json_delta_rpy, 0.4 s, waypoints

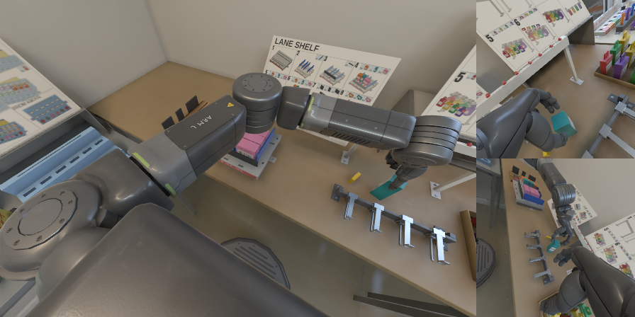R 295 -403 209, 0 1 -100, 71 70 1, 79, tips 15 0 124, 24 94 126, 6 94 125, -10 40 66, -21 39 60. L 472 -244 93, -8 -19 -98, -92 38 0, 48, tips 15 -16 125, 24 -78 125, 6 -78 125, -10 -40 66, -21 -39 60. Base. Head 29 52. Camera 85 33 499, 49 30 -82, 49 -87 -3

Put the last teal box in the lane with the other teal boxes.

{"right": {"position": {"x": -0.2, "y": 0.0, "z": 0.1}, "grip": 0.83, "thumb": {"thumb_x": 0.1, "thumb_y": 0.2, "thumb_z": 0.0}, "index": {"index_x": -0.1, "index_y": -0.1, "index_z": -0.1}, "middle": {"middle_x": 0.0, "middle_y": 0.2, "middle_z": 0.0}, "ring": {"ring_x": 0.0, "ring_y": 0.0, "ring_z": -0.1}, "little": {"little_x": 0.5, "little_y": 0.0, "little_z": -0.5}}, "left": {"position": {"x": -0.4, "y": -1.7, "z": -7.0}, "rotation": {"roll": -0.3, "pitch": -0.2, "yaw": 0.0}, "grip": 0.21, "thumb": {"thumb_x": 0.1, "thumb_y": -14.8, "thumb_z": 0.1}, "index": {"index_x": 0.0, "index_y": 15.0, "index_z": 0.0}, "middle": {"middle_x": 0.0, "middle_y": 15.1, "middle_z": 0.0}, "ring": {"ring_x": -0.1, "ring_y": -0.4, "ring_z": -0.3}, "little": {"little_x": 0.3, "little_y": 0.0, "little_z": 0.0}}, "base": {"forward": 0.0, "left": 0.1, "turn_left": 0.0}}
